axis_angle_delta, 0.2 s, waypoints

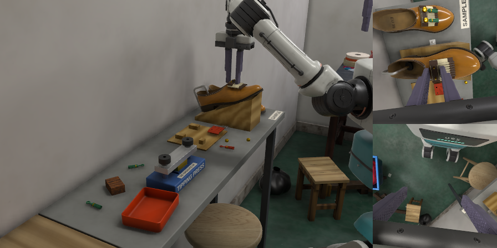R 303 -34 365, 0 0 -100, 0 100 0, 128. L 453 417 164, 0 0 -100, -59 -81 0, 25. Base. Camera -880 745 570, 91 -11 -39, -12 -99 0

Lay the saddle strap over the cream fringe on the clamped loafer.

right position: 0.0 0.0 0.0
left position: 0.0 0.0 0.0; rotation: 0.24 -0.97 -0.09 0.1; gripper: 3.4
base: 0.0 0.0 0.0
